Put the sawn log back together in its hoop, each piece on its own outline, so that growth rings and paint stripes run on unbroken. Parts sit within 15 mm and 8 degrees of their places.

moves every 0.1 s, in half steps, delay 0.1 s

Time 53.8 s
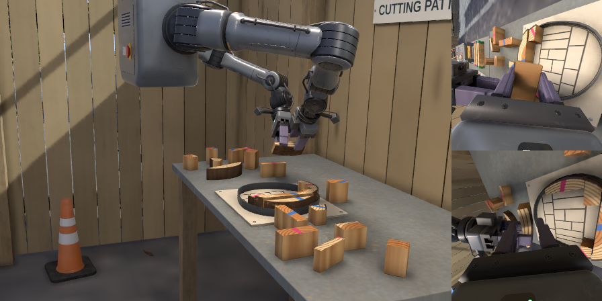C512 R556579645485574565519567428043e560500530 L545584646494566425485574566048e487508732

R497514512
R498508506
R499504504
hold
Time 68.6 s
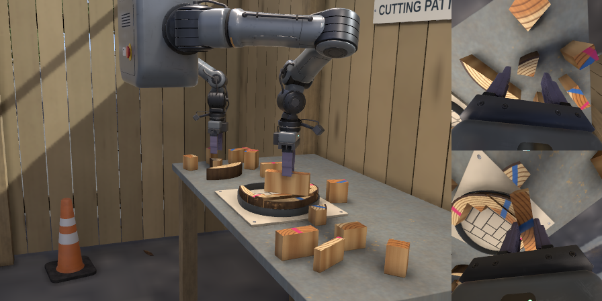C512 R545592603500600499487499401030e563490543 L489608741500600500527500596064e431493753

R502510574501434498500
R502512550501454498500
R501508527500476500500
R500502510500492500500
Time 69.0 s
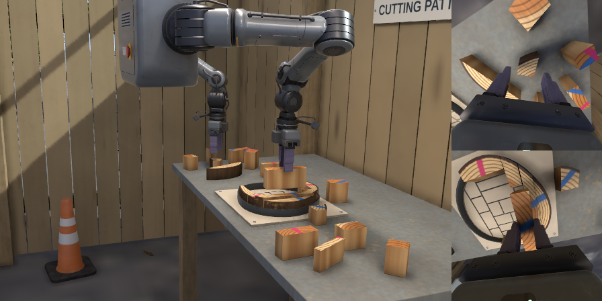C512 R546594617500600500531500405030e564490556 L489608742500600500527500596064e431493753

hold
hold
hold
R502500501500498500500 L500510500
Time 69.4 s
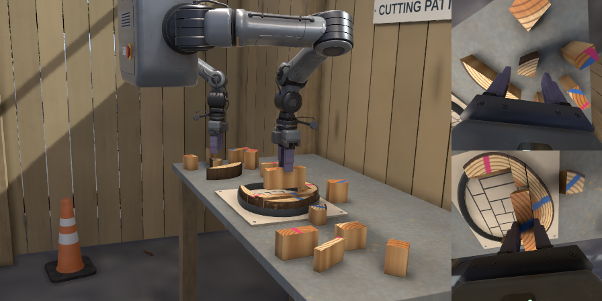C512 R546595618500600500532500405030e564490556 L489608741500600500527500596064e431493753

R502502501 L500520500
R504506501 L500530500
R504512501 L500536500
R502520501501498498500 L500536500
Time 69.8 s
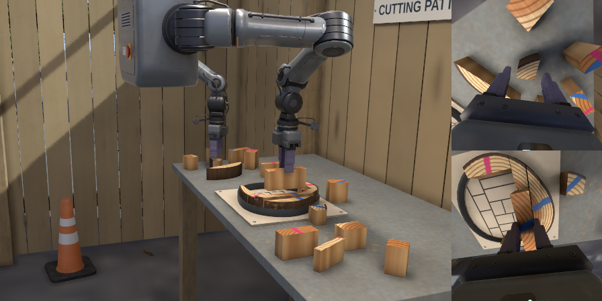C512 R546596618500600500533500406030e564491556 L489613741500600500527500596064e433495753

R500526500 L499532502
R500534500 L500522500
R500542500 L501512498
R500546500
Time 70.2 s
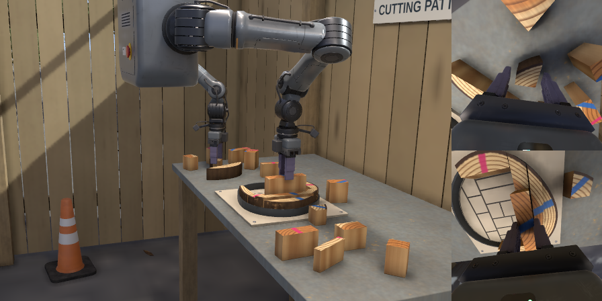C512 R546604618501600500534500406030e563496557 L489619741500600500527500596064e437498753

R500542500 L497502501
R502530497
R501520496
R502510497e501498503
